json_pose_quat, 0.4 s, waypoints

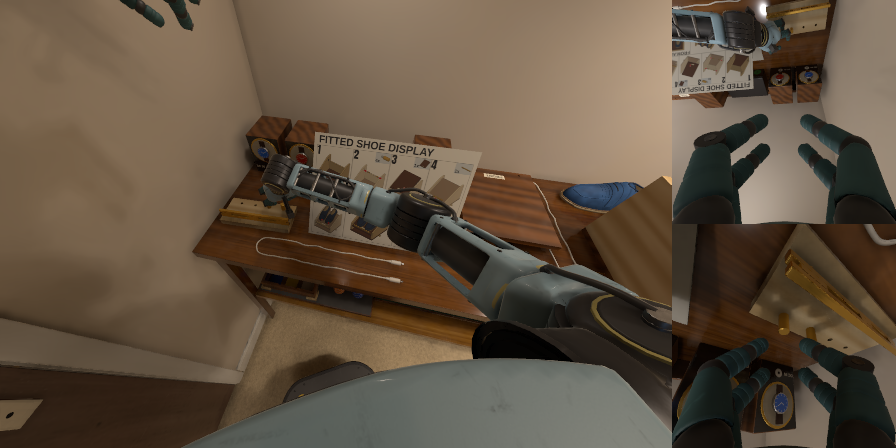R 656 6 80, 57 9 -82, -16 99 0, 31, tips 19 -24 131, 19 24 131, -19 24 131, -19 -24 131. L 592 71 528, 46 -34 -82, 59 81 0, 33, tips 18 25 131, 19 -24 131, -19 -23 131, -19 24 131. Base. Camera 126 -21 591, 58 -17 -80, -29 -96 0
{"right": {"position": [0.656, 0.006, 0.080], "rotation": [0.300, -0.076, 0.951, 0.025], "gripper": 0.031, "thumb": [0.019, -0.024, 0.131], "index": [0.019, 0.024, 0.131], "middle": [-0.019, 0.024, 0.131], "ring": [-0.019, -0.024, 0.131]}, "left": {"position": [0.592, 0.071, 0.528], "rotation": [0.286, 0.294, 0.907, -0.092], "gripper": 0.033, "thumb": [0.018, 0.025, 0.131], "index": [0.019, -0.024, 0.131], "middle": [-0.019, -0.023, 0.131], "ring": [-0.019, 0.024, 0.131]}, "base": [0.000, 0.000, 0.000]}

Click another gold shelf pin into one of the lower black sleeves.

{"right": {"position": [0.663, 0.007, 0.050], "rotation": [0.300, -0.077, 0.950, 0.026], "index": [0.019, 0.025, 0.130], "middle": [-0.019, 0.023, 0.131], "ring": [-0.019, -0.023, 0.131]}, "left": {"position": [0.593, 0.071, 0.528], "middle": [-0.019, -0.024, 0.131]}}
